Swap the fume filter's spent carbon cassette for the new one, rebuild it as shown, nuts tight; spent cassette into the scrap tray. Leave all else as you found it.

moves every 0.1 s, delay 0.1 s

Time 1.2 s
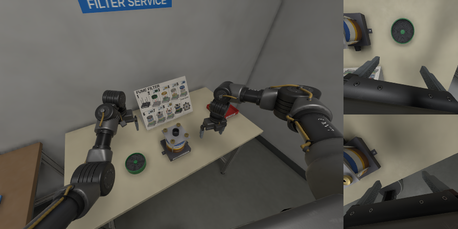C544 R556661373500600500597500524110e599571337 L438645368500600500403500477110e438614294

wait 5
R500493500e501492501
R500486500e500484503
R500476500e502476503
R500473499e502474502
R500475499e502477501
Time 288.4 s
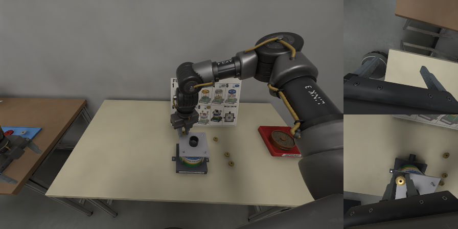C544 R513630351500600500593500537024e569538344 L359631312500600500505500600110e349540257

hold
hold
R500500500500487500500
R499500500500464500500e499493499
R499499500500444500500
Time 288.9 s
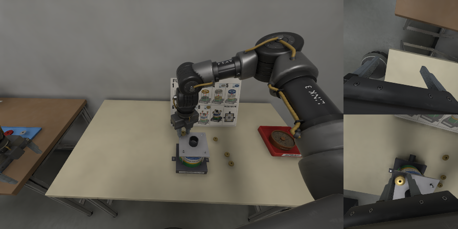C544 R513630351500600500588500547033e569537344 L359631312500600500505500600110e348540257

R500499499500436500500e497489498
R500499500500435500500
R500500500500435500500e496489498
R500500500500435500500
R500500500500435500500e496488497
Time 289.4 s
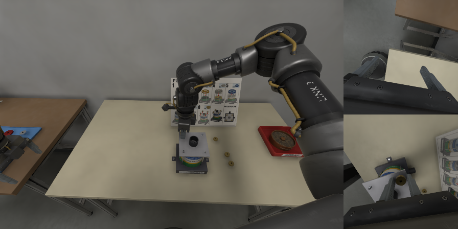C544 R513630351500600500502500600033e567533343 L359631312500600500505500600110e348540257

R500500500500435500500
R500499500500435500500
R500499499500434500500e495488497
R500500499500435500500
R500500500500435500500
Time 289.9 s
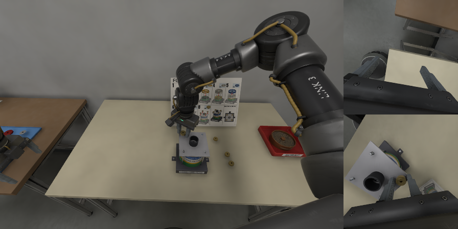C544 R513629351500600500411500546033e564528342 L359630312500600500505500600110e348540256

R500500500500435500500e500499500
R501500500500435500500
R501500500500435500500e501501500
R501500500500435500500
R500499500500435500500
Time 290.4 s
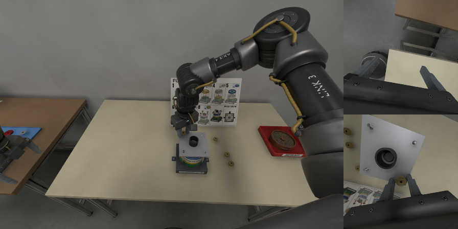C544 R513630351500600500418500442033e563526341 L358631312500600500505500600110e348540257

R500500500500435500500e502502501
R499500500500435500500
R500501500500435500500
R501500500500435500500e501501500
R500499499500435500500
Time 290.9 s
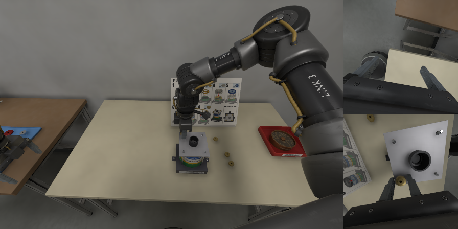C544 R513630351500600500514500401033e563525341 L358631312500600500505500600110e348540256

R500500500500435500500e501501500
R500499500500435500500e499500500
R500500500500435500500
R500500500500448500480
R500500500500471500500
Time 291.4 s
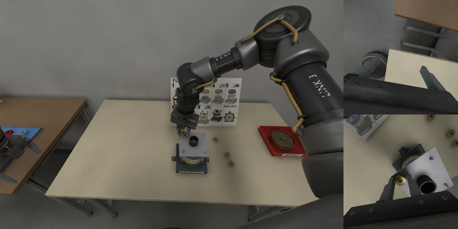C544 R513630351500600500594500467033e564525341 L359630312500600500505500600110e348540257

hold
hold
R501500500500514499500
R501500500500537499500
R501500500500556500500
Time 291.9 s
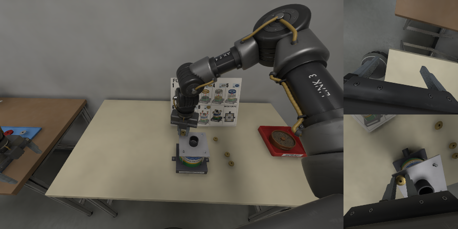C544 R513630351500600500596500471024e563524341 L359630312500600500505500600110e348540257

R501500500500563500500
R501500500500565500500
R501500500500566500500
R501500500500566500500e504508502
R501500499500566500500
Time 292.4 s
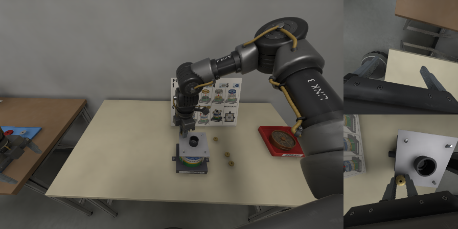C544 R513630351500600500521500402024e566530343 L359631312500600500505500600110e349540256

R501500499500565500500
R501500499500565500500
R501500499500566500500
R501500499500566500500e505509502
R501500499500566500500
